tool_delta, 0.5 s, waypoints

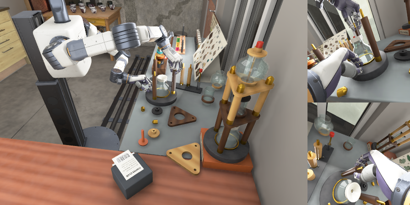R 120 519 972, 0 100 0, 81 0 -59, 18, tips 14 29 124, 24 62 125, 6 62 125, -10 44 56, -22 42 50. L -32 663 990, 61 77 -17, -79 58 -20, 3, tips 15 -39 124, 24 -56 126, 6 -56 125, -10 -40 66, -22 -39 60. Base. Camera 710, 0 61 79, 100 0 0

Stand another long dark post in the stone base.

R501500502500499588507t500495500i500505500m500504500r500500500l500500500 L498503504499499500518t496518503i500500499m500500500r500500499l500500500 B500500500
